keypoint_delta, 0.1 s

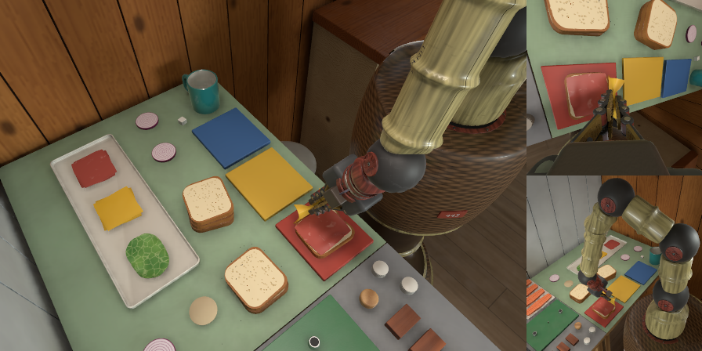R 113 667 422, -26 90 34, -54 -43 73, 3. Base. Camera 759, 0 80 59, 100 0 0

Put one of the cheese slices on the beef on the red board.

R514513481498499503503503497 B500500500
